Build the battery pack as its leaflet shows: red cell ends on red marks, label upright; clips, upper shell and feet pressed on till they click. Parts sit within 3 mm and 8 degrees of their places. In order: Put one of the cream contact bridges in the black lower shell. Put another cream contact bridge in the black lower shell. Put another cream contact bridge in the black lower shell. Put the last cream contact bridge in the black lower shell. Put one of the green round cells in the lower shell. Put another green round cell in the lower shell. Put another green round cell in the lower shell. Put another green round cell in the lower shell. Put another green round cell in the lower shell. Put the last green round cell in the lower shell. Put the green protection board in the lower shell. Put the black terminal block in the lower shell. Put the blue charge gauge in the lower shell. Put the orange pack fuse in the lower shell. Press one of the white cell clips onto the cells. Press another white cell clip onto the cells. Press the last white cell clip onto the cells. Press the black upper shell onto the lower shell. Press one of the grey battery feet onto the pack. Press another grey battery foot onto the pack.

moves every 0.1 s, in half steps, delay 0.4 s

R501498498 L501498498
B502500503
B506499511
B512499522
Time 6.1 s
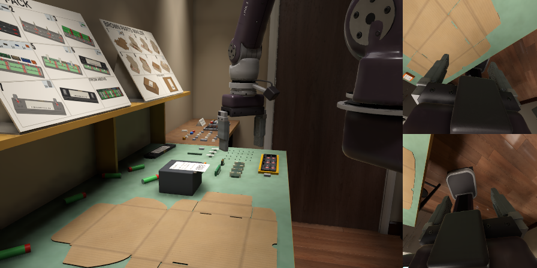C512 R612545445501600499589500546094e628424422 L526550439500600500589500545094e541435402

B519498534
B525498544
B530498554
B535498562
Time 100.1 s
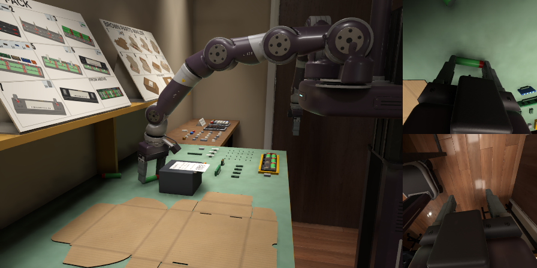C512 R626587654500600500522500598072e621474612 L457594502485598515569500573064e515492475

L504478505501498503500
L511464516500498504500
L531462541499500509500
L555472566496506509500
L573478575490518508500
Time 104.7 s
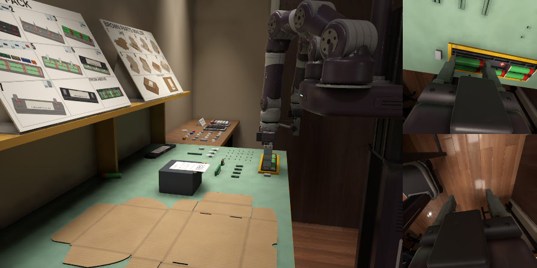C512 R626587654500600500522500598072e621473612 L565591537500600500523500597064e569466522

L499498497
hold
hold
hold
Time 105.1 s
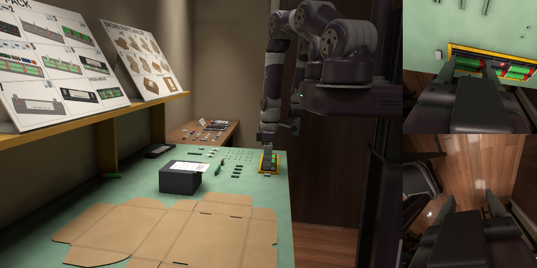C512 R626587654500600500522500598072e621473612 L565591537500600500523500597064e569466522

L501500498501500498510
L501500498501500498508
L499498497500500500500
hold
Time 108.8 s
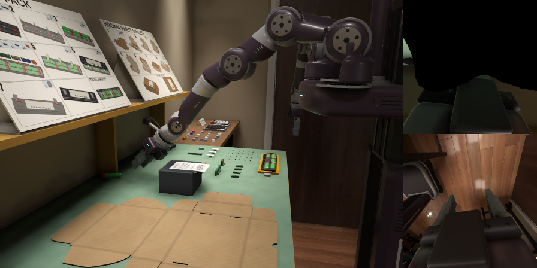C512 R626587654500600500522500598072e621474612 L442587517432568527452486414032e527500479

hold
hold
hold
hold
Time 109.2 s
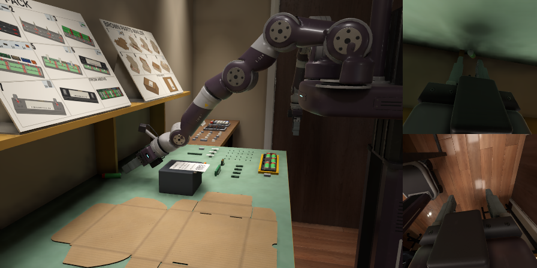C512 R626587654500600500522500598072e621474612 L435587509419555519477500403032e529508476

hold
L499498497
L495496497500502500500
L492498497500504500500
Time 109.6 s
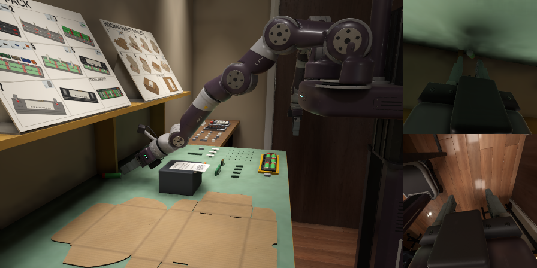C512 R626587654500600500522500598072e621474612 L435588509419555519478500403032e529509477

L491502499
L493504500
L493504500
L493504500
L491504499
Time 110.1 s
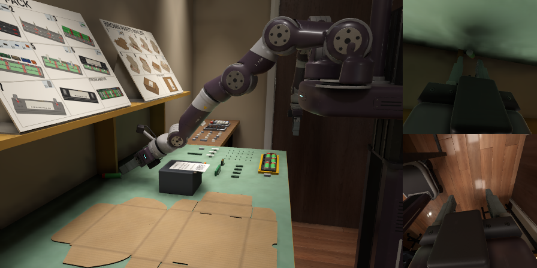C512 R626587654500600500522500598072e621474612 L434588509419555520476500403032e528510476

L491504499
L490504501
L492504502
L493504500
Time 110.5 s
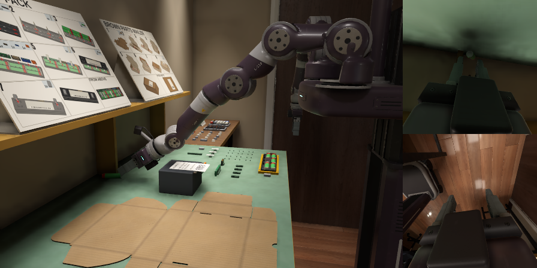C512 R626587654500600500522500598072e621474612 L432589509419555520476500403032e527512476

L493504500
L491506499
L491506499
L493504500
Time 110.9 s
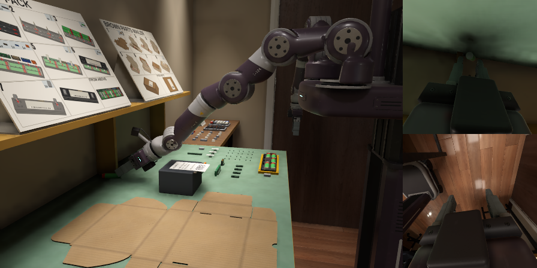C512 R626587654500600500522500598072e621474612 L429590510419555520476500403032e526515476

L494502501
hold
hold
hold
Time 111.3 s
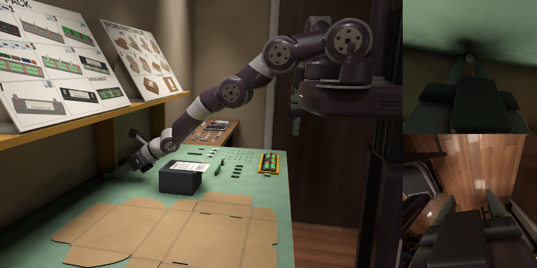C512 R626587654500600500522500598072e621474612 L427592510419555520476500403032e526518476

hold
hold
hold
L504498498
hold
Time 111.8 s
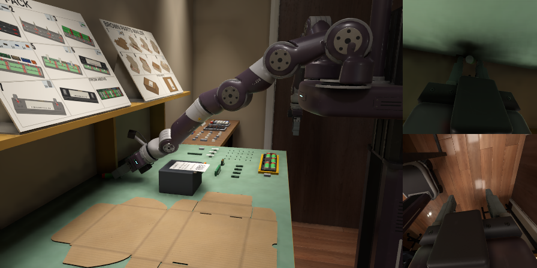C512 R626587654500600500522500598072e621474612 L426592510419555520476500403032e525520476

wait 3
L502496497500500500468
hold
hold
L501498498
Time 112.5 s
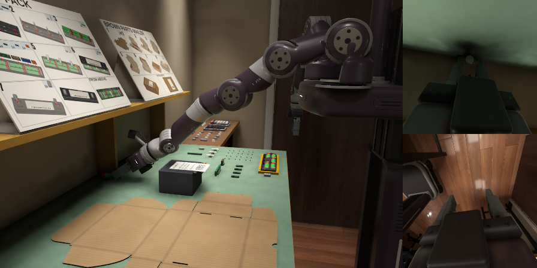C512 R626587654500600500522500598072e621474612 L427592510419555520476500403032e525520476

hold
hold
hold
hold
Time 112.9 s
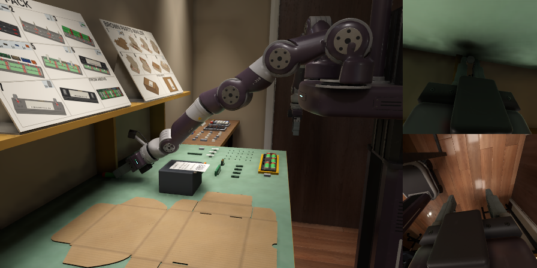C512 R626587654500600500522500598072e621474612 L427592510419555520476500403017e525520476

L504496498
L516488494
L529476488
L535470479500498500500
L529470466498494499500
L511478435499488497500
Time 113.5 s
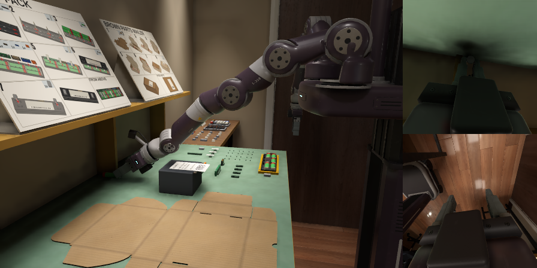C512 R626587654500600500522500598072e621474612 L427592510419555520476500403017e525520476

L493484407502480494500
L491492392508466491500
L500494388516454486500
L515494395525444483500
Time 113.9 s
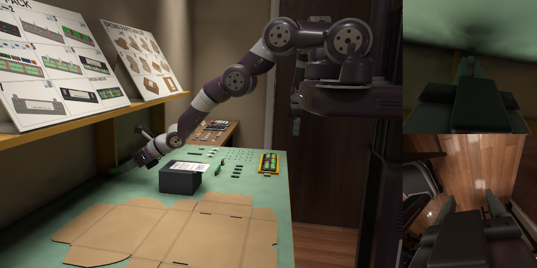C512 R626587654500600500522500598072e621474612 L433587505418555518478499402017e528510475

L530488410531438482500
L553476446529440481500
L571464489525450480500
L572466537511470486500
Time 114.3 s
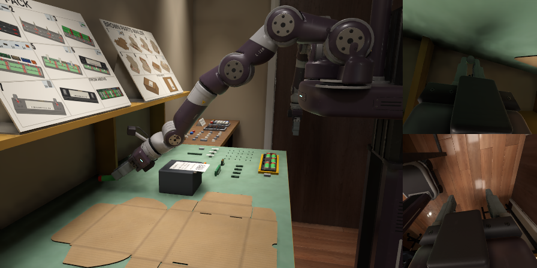C512 R626587654500600500521500598072e621474612 L432585484420560502504509400017e525502469

L559474574502492494500
L549486594497506498500
L543492599494514501500
L543498599494516501500
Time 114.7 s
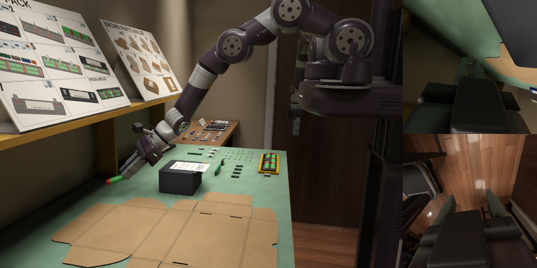C512 R626587654500600500522500598072e621474612 L443580477431571487541525412017e524487469

L546500599493518503500
L553506596492518505500
L560516588491518506500
L569526578486518510500
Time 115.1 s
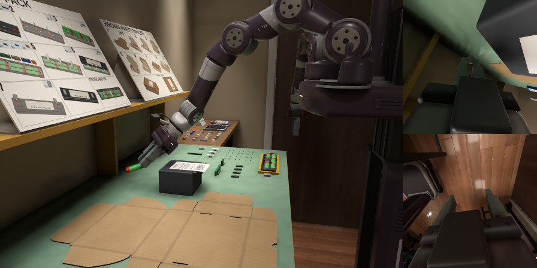C512 R626587654500600500522500598072e621474612 L453578497430571488537522410017e529481481

L575534568481520514500
L579538558480522516500
L580538549480522516500
L569532537484518514500
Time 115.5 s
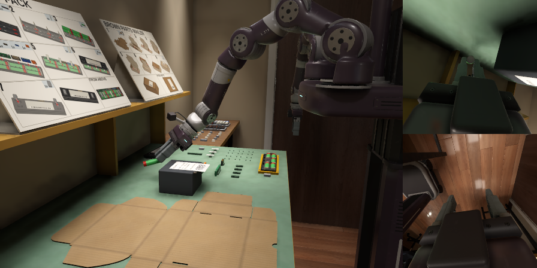C512 R626587654500600500522500598072e621474612 L464580516427568493525516405017e536483493

L552526526490514512500
L531522515495510508500
L515518507
L504508500
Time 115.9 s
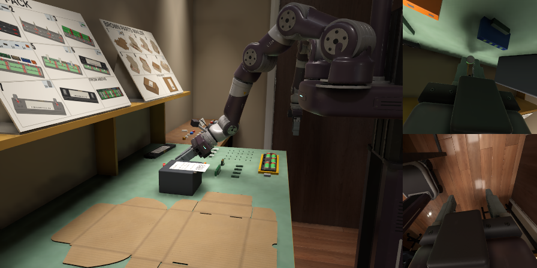C512 R626587654500600500522500598072e621473612 L481588528419559495509504401017e547493503

L503502499
hold
L501500498498500499500
hold
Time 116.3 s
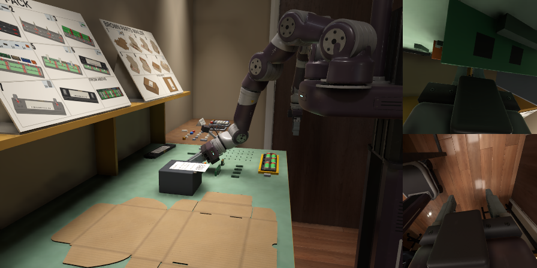C512 R626587654500600500522500598072e621473612 L486593531416554497504500400017e553500506

hold
L502500497500500500515
hold
hold
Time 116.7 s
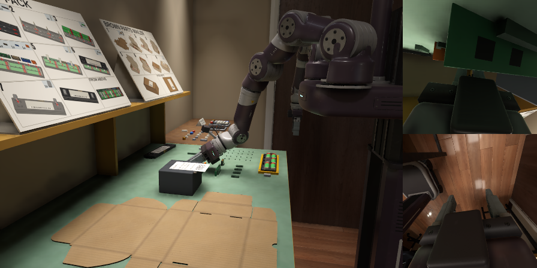C512 R626587654500600500522500598072e621473612 L486593532416555497504500400017e553500506

hold
hold
hold
L498496499500502500500
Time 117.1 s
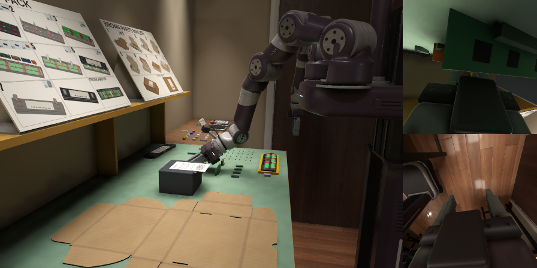C512 R626587654500600500522500598072e621473612 L486593531416555496504500400032e553500506

L494486498498508496500
L489478498494516491540
L483482501487534487540
L481494504479552481540
L483500508475564479525
L489498510475568479500e458462461
L494498506472568480500
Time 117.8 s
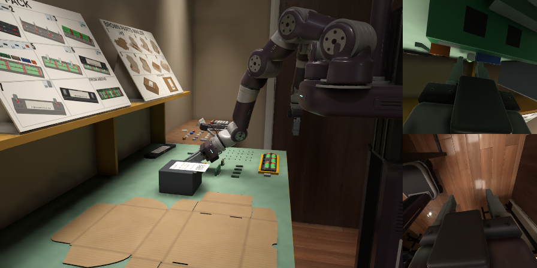C512 R626587654500600500522500598072e621473612 L485591532418557500498497400034e551496505

L495494504471570482500
L500496500468572484500
L501494498464570486500
L501496491464558486500
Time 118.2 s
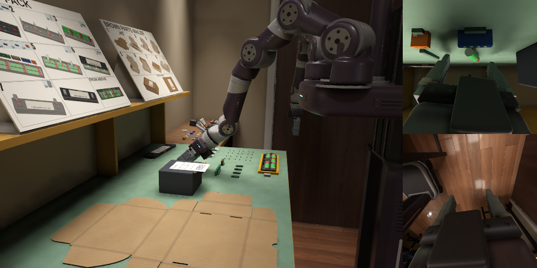C512 R626587654500600500522500598072e621473612 L482590533431569522457484411090e544489498

L499496490466544486500
L501498491469536485500
L500500488472534477500
L497500479476534460500
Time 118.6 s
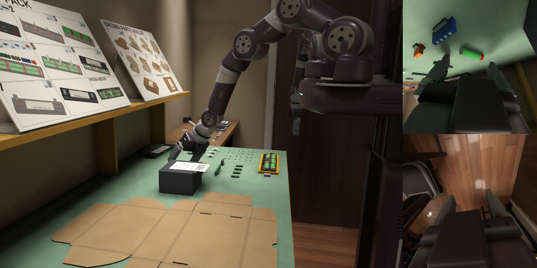C512 R626587654500600500522500598072e621473612 L481590534453582532418474449090e537484491

L500498481486530455500
L508496491498518466500
L512498500505508482500
hold
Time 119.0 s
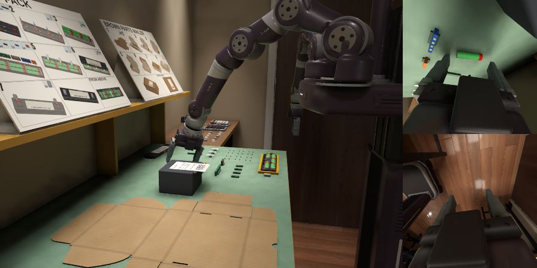C512 R626587654500600500522500598072e621473612 L481590532472593523405477481090e534484491

hold
hold
hold
hold
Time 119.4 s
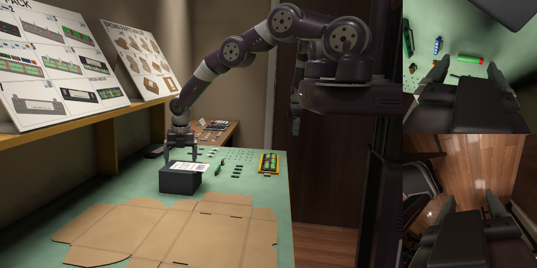C512 R626587654500600500521500598072e621473612 L482590530499598520400500496090e528490489

L495504497500498500500
L493512496500498500496
L495518497500498500500
L497516501
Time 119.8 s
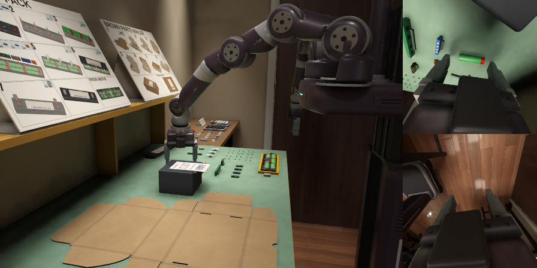C512 R626587654500600500522500598072e621473612 L482590530499598521400500496090e528490489

hold
L501502498502500501460
L501498498502500501460
L501498498500500500460
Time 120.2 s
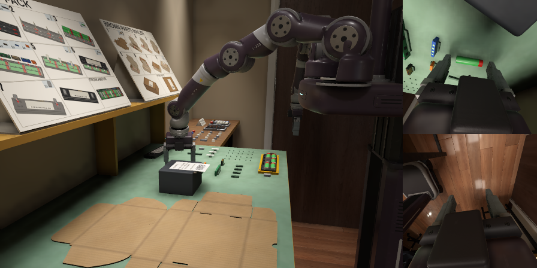C512 R626587654500600500522500598072e621473612 L481593530499598520400500495086e527493488

L501498498500500500490
L501498498500500500490
L501498498500500500490
hold
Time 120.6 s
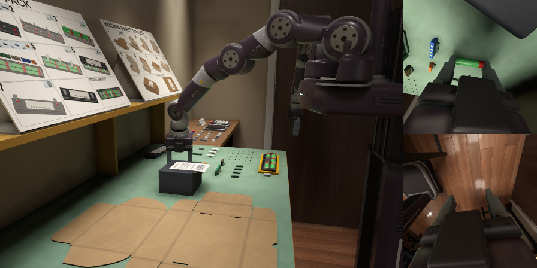C512 R626587654500600500522500598072e621473612 L481593530499598521400500495064e527495488

hold
L502494497
L508480498500502500500
L518462502498510499500
L549458513493526493500
L581464521488544490500
